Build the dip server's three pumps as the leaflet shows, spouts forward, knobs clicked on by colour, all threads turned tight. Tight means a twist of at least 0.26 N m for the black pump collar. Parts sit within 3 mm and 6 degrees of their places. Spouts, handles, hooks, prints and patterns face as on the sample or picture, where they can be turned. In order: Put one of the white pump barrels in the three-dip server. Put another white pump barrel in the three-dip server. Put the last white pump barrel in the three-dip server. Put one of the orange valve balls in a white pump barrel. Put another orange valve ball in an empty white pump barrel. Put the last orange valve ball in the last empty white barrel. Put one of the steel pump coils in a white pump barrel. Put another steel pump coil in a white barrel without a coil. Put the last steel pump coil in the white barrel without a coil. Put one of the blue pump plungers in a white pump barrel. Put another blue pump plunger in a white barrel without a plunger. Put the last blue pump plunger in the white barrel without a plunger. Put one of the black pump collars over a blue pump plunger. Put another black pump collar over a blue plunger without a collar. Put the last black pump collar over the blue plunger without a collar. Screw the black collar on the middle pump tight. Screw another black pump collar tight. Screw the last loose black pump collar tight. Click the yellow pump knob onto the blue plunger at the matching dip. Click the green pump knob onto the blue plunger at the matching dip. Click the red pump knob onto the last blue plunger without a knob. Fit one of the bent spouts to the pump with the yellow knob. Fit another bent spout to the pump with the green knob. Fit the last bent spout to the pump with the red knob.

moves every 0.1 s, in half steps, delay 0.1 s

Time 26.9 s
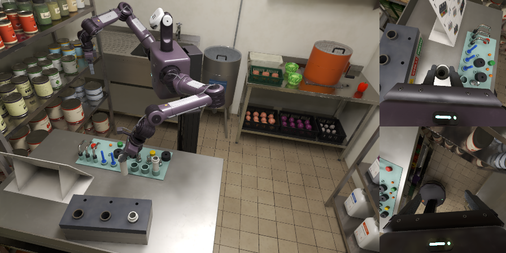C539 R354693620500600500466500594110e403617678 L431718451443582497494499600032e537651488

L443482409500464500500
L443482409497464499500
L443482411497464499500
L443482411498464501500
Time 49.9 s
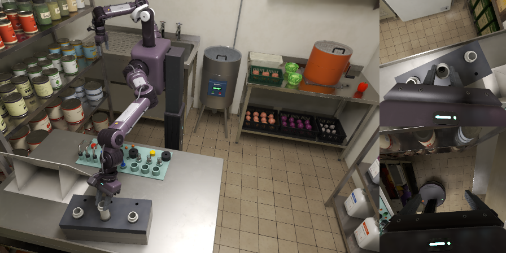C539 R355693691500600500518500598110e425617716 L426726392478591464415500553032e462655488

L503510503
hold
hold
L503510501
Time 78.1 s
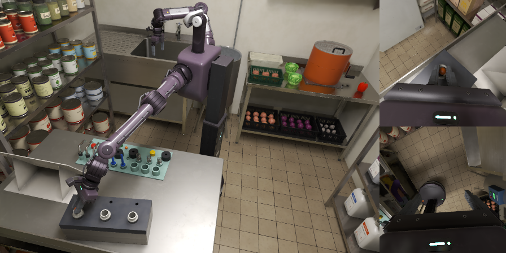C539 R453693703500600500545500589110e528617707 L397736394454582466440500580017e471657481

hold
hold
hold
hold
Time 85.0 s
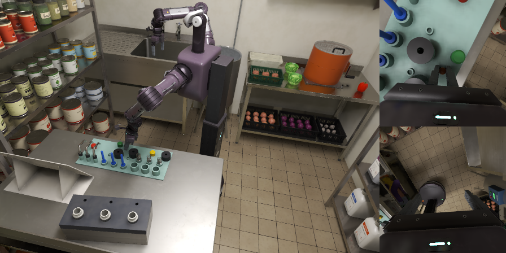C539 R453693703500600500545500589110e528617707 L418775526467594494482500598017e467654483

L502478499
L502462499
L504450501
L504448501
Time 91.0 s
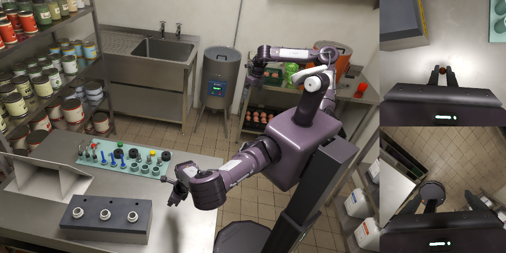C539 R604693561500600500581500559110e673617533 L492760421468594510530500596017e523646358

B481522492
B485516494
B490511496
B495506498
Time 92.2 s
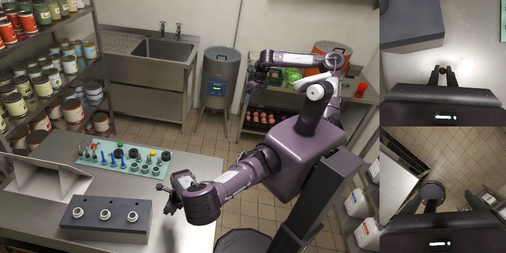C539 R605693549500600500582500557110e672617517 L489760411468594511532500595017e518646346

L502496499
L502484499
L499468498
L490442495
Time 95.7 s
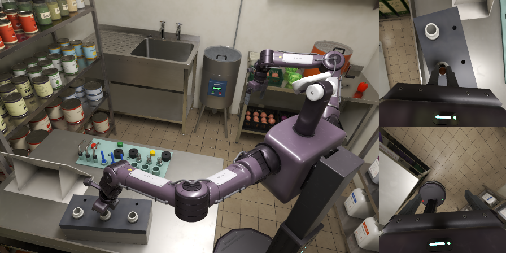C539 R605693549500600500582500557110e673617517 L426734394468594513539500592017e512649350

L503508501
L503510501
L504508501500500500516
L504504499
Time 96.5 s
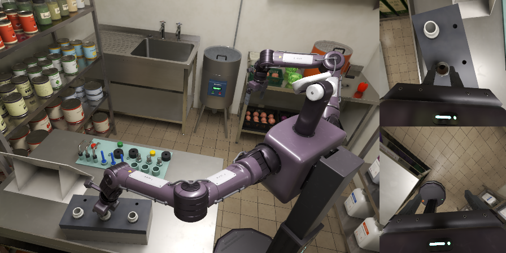C539 R605693549500600500582500557110e673617517 L426737394469594513539500592033e511650351

hold
hold
hold
L505488503
L506478511501502502510
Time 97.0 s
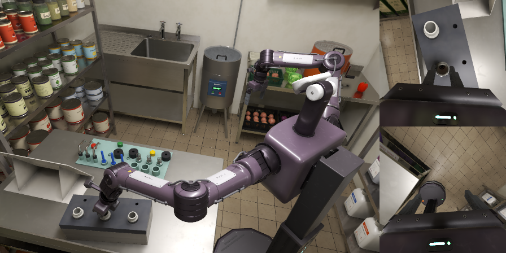C539 R605693549500600500582500557110e673617517 L426737394469594513539500592033e511650351

L507480535503508501500
L512492561503514503500
L515506584504518505500
L518516599506520504500
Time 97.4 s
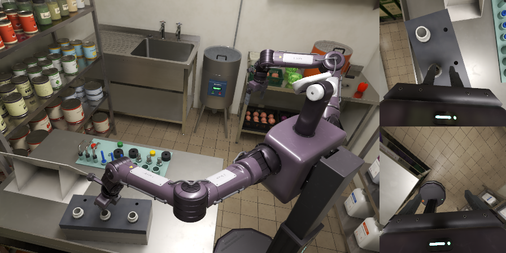C539 R605693549500600500582500557110e673617517 L427734402468593516544499590034e510651351

L520520605506522504500
L520520605506524506500
L520520607506524506500
L520520607506524504500
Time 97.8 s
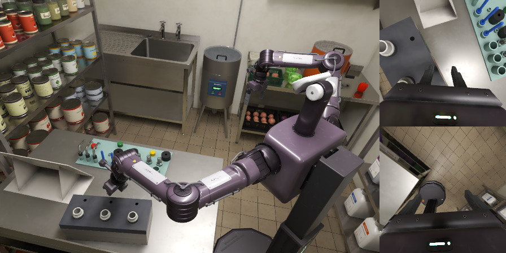C539 R604693550500600500582500557110e672617517 L430738424468591525559498581043e505660356

L518520606506524504500
L518520606506524506500
L520518607506522506500
L520518605506522506500
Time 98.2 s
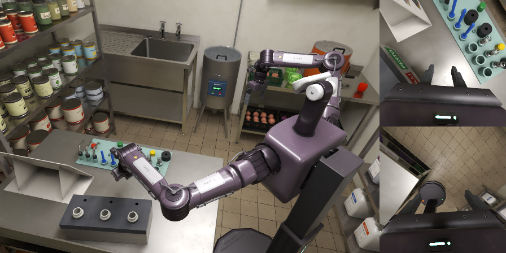C539 R604693549500600500582500557110e673617517 L433743448471589535573497569043e500675366

L520520605506524506500
L522520604506524506500e488540573
L520518605506522504500
L520518605506522504500
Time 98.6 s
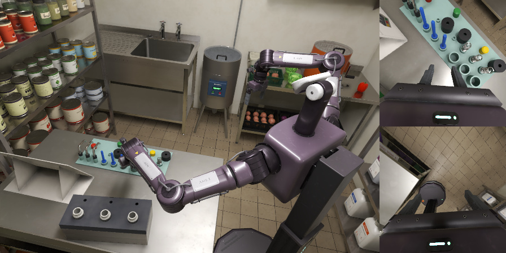C539 R605693549500600500582500557110e673617517 L437748472474586544584498554043e497686380

L520520601506522506500
L520520592506522506500
L517518577506518504500
L513518559503512503500
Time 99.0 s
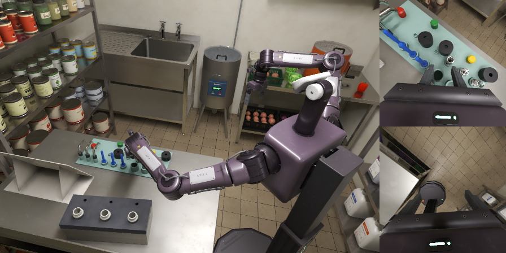C539 R604693550500600500582500557110e673617517 L440753495479583551592499539043e496692397

L509516535503508501500
L508514516503504501500
L503508503
hold
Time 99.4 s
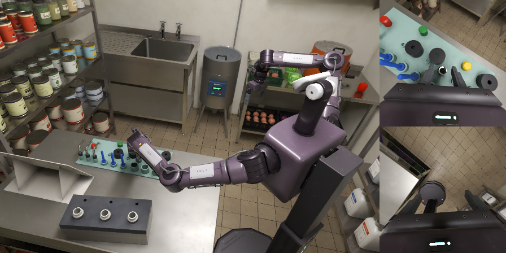C539 R605693550500600500582500557110e673617517 L441757504482582554595500533043e497694405

L502498499
hold
hold
hold
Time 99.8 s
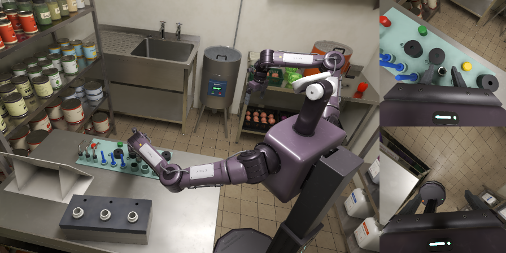C539 R605693549500600500582500557110e673617517 L442758504482582554595500533043e498694405

hold
hold
L503506497
L505518496
L505524496
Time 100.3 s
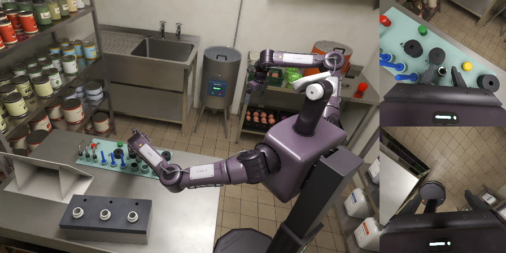C539 R605693549500600500582500557110e673617517 L441759504481582554595500533043e498694405

L503524497
L502520499501500502500
L504516499
L504508499
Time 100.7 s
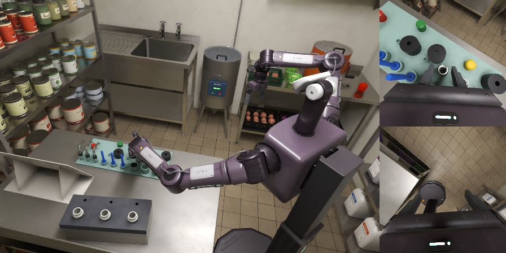C539 R605693550500600500582500557110e673617517 L442765504481582554595500533043e499696406

hold
hold
L504496499500500500477
hold
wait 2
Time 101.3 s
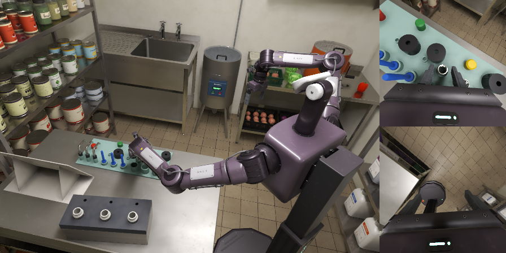C539 R605693549500600500582500557110e673617517 L442765504481582554595500533043e499697406

hold
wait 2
L502498499500500500495
hold
L504498499
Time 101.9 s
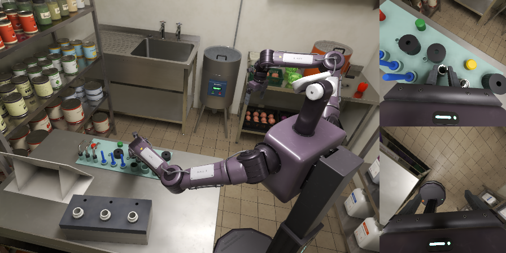C539 R605693549500600500582500557110e673617517 L442765504481582554595500533024e499696406

hold
L503496497
L503484497
L503466497
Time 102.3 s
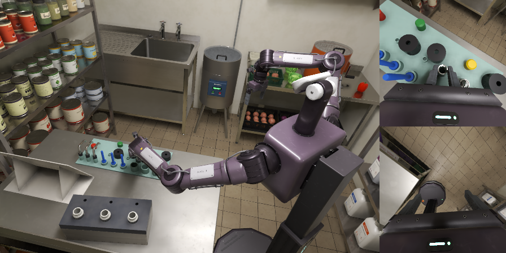C539 R605693550500600500582500557110e673617517 L442765504481582554595500532024e499696406

L503442491
L505424475500502500500
L508424449500504500500
L512436422500504500500
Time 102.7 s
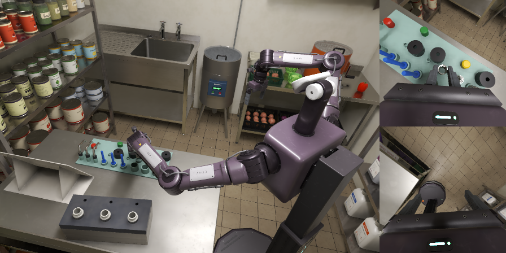C539 R605693550500600500582500557110e673617517 L442752500481582555595500532024e497693401

L513450405500504500500e495466413
L514460401500506500500e500460411
L513468399500506500500e507452411
L512474397499506498500e516448413
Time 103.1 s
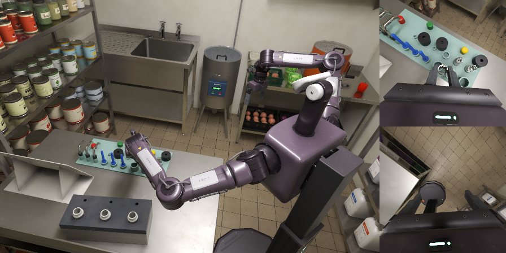C539 R604693549500600500582500557110e673617517 L445742480483582555596501528024e496685381

L514476394499506498500e523434415
L514474396500506500500
L515474398500506500500
L515474398500506500500
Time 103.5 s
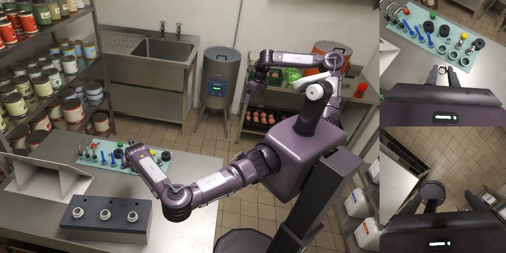C539 R604693549500600500582500557110e673617517 L447737457486582555597501524024e502669361

L515474398500506500500
L514474396500506500500
L512474397502506499500e551440464
L512474397500506500500
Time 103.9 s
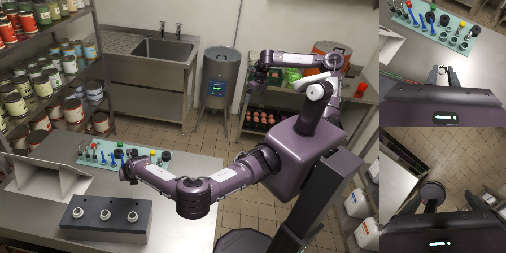C539 R605693549500600500582500557110e673617517 L450731434488582556598501520024e512647350

L514474396500506500500
L514474396500506500500
L513474399
L512476403500504500500
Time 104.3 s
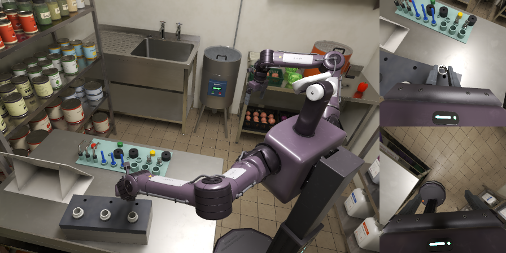C539 R605693549500600500582500557110e672617517 L453726412490582557599500516024e525636344

L512484414500506500500
L510490429
L507500456
L505506477
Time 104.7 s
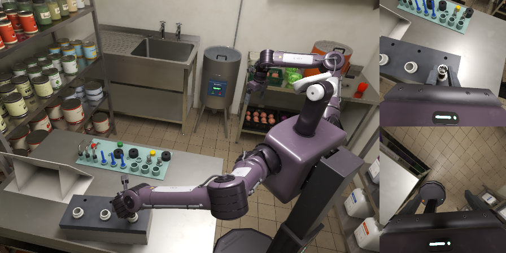C539 R605693549500600500582500557110e672617517 L455723394492582557599500513024e533631341

L503506491498502501500
hold
L502498499500500500500
L504498499
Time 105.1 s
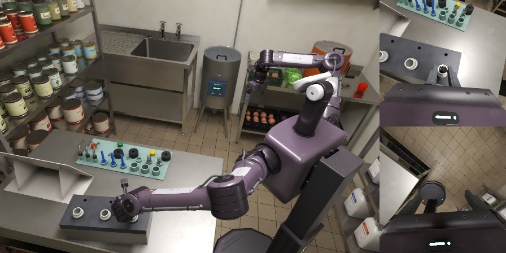C539 R604693549500600500582500557110e672617517 L455724392492582557599501512024e533631341

hold
hold
hold
L502504499
L502512499
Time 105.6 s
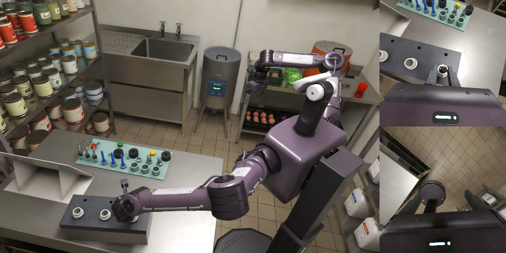C539 R605693549500600500582500557110e672617517 L455724392492582557599500513024e533631341

L504514499
L504512499
L504510501
L504508501
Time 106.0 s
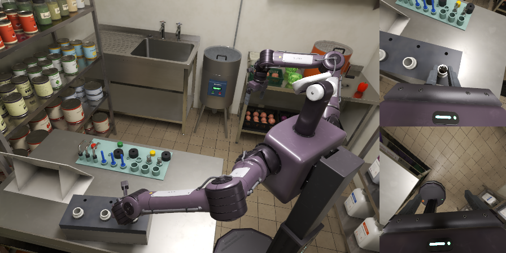C539 R604693549500600500582500557110e672617517 L455728392492582557599500513024e532633341

L504504499
hold
L502498499
hold
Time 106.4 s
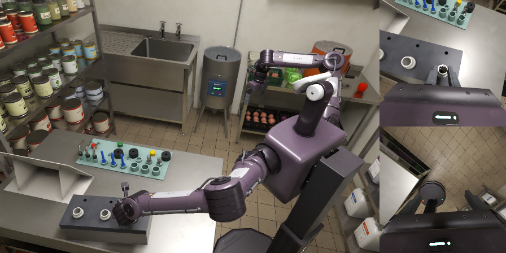C539 R605693549500600500582500557110e672617517 L455729392492582557599500513024e531633341

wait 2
L504510499
L504520499
L502524499
L502522499
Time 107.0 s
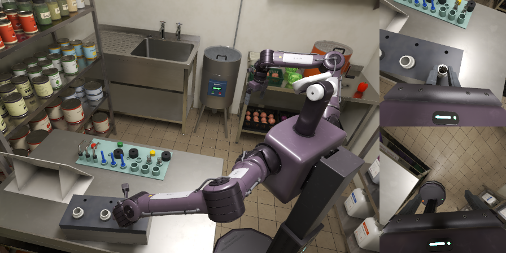C539 R605693549500600500582500557110e672617517 L456732392493582557599500513024e530634341

L502516499
L502510499500500500515
hold
hold
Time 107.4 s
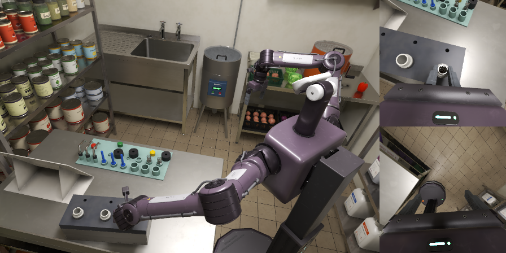C539 R604693549500600500582500557110e672617517 L455736392493582557599500512024e529636341

hold
hold
hold
hold
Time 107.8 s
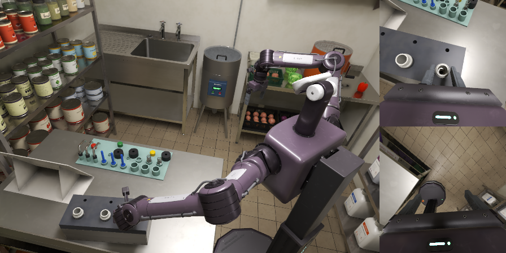C539 R605693549500600500582500557110e672617517 L455736392493582557599500512039e528636341

hold
L503488503
L504480511500498500504
L506482536500492500500
L504494564500488500500
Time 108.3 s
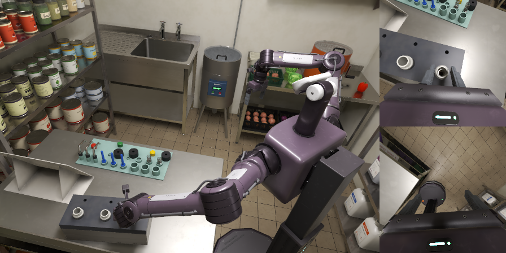C539 R604693549500600500582500557110e672617517 L455733394492582557599500514039e529635341

L503506587500484500500
L505516599500482500500
L505520604500480500500
L507520603500480500500
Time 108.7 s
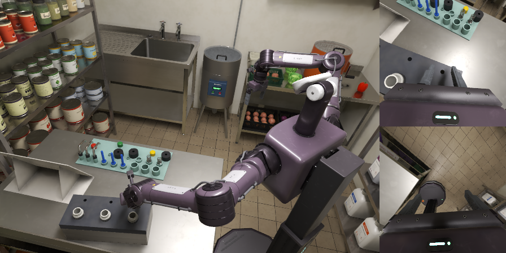C539 R605693549500600500582500557110e672617517 L456736414485582555596500526043e526639341

L507520603501480502500
L507520603501480502500
L506520601500480500500
L507522603500480500500
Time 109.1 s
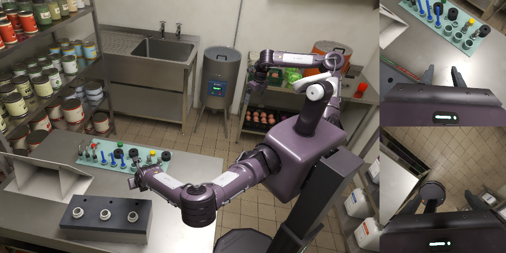C539 R605693549500600500582500557110e672617517 L456741437477582552591500541043e516649346

L505522604500480500500
L504520602500480500500
L506520601501480502500
L506520601501480502500
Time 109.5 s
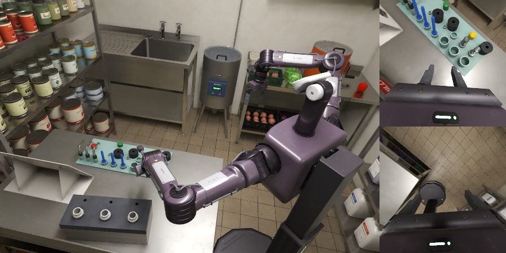C539 R604693549500600500582500557110e672617517 L456746460469582548584500555043e504664357

L507520603500480500500
L506520601500480500500
L506520601500480500500
L508520594500482500500
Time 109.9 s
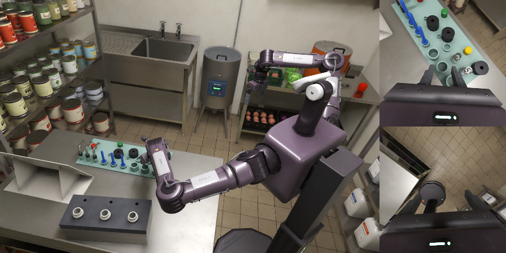C539 R604693550500600500582500557110e673617517 L456751483462582543574499567043e497682376

L507520580501484502500e499536593
L505520559501488502500
L504516537500492500500
L503514516500496500500
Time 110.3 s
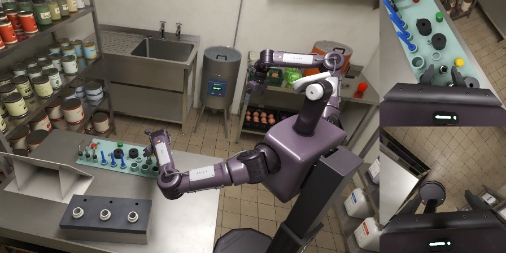C539 R605693550500600500582500557110e673617517 L457756500458582538567500574043e496691396

L503508503
L502502499
hold
L502498499
hold
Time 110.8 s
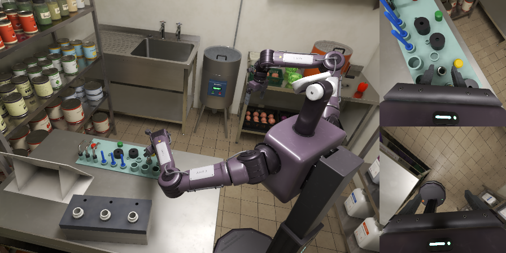C539 R605693550500600500582500557110e673617517 L457758501457582538566500575043e497693399

hold
hold
hold
L501498497
hold
L501498497
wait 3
L500508500
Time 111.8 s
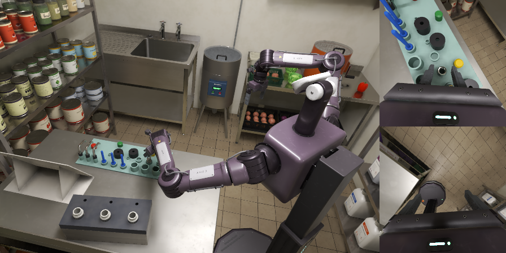C539 R605693550500600500582500557110e673617517 L457758501457582538566500575043e497693398

L500518500
L502524499
L502524499
L501522497
